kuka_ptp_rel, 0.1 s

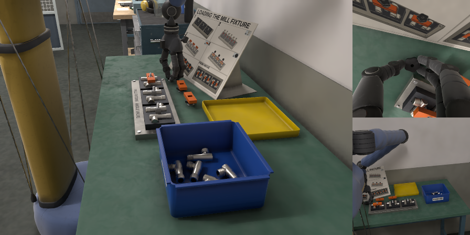R joints 83 23 -127 119 -57 -24 -122, 488 -76 26, -1 0 -100, 55 -83 0, 28, tips 0 -26 176, 15 24 178, -15 26 178. Torso joints 939. Base. Camera 485 -1256 456, 2 88 -47, 100 -2 0

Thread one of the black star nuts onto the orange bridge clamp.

PTP_REL {A1 0.75, A2 -0.18, A3 -0.31, A4 0.50, A5 0.12, A6 0.35, A7 0.54}
GRIP(13.4)
